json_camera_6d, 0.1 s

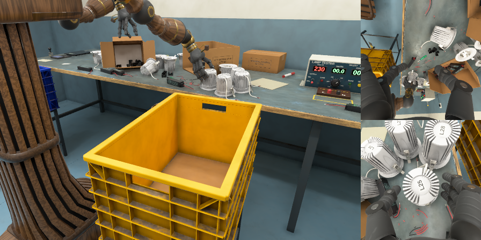R 154 -259 1341, 56 81 15, -55 51 -67, 89, tips 0 -54 146, 23 53 147, 0 53 147, -23 53 147. L -287 -517 1467, 37 87 31, 35 -44 83, 59, tips 0 39 145, 23 -103 129, 0 -38 147, -23 -103 129. Camera 1172, 0 -91 -42
{"right": {"position": [0.154, -0.259, 1.341], "rotation": [0.618, -0.291, -0.730, -0.547, 0.508, -0.665], "gripper": 0.089, "thumb": [0.000, -0.054, 0.146], "index": [0.023, 0.053, 0.147], "middle": [0.000, 0.053, 0.147], "ring": [-0.023, 0.053, 0.147]}, "left": {"position": [-0.287, -0.517, 1.467], "rotation": [-0.861, 0.198, 0.467, 0.346, -0.445, 0.826], "gripper": 0.059, "thumb": [0.000, 0.039, 0.145], "index": [0.023, -0.103, 0.129], "middle": [0.000, -0.038, 0.147], "ring": [-0.023, -0.103, 0.129]}}

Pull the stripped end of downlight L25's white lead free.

{"right": {"position": [0.157, -0.251, 1.343], "rotation": [0.630, -0.284, -0.723, -0.537, 0.513, -0.670], "gripper": 0.084, "thumb": [0.000, -0.052, 0.145], "index": [0.023, 0.050, 0.147], "middle": [0.000, 0.050, 0.147], "ring": [-0.023, 0.050, 0.147]}, "left": {"position": [-0.287, -0.517, 1.466], "rotation": [-0.861, 0.198, 0.468, 0.346, -0.444, 0.826], "gripper": 0.060, "thumb": [0.000, 0.040, 0.145], "index": [0.023, -0.102, 0.129], "middle": [0.000, -0.038, 0.147], "ring": [-0.023, -0.102, 0.129]}}
